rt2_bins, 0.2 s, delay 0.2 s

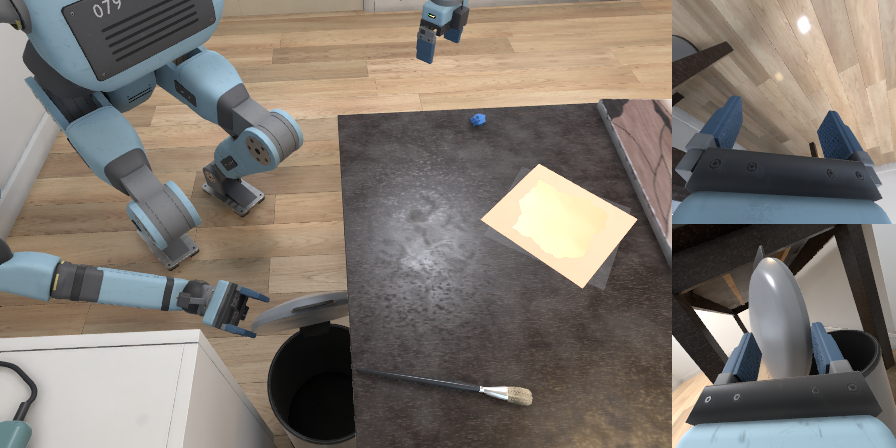R 582 -210 463, 90 27 35, 38 -88 -29, 63. L 521 447 717, 0 0 -100, 0 100 0, 94. Camera 977 -355 1276, -42 42 -81, 73 68 -3

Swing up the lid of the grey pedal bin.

0 125 130 127 123 122 129 84 128 128 128 128 128 128 0
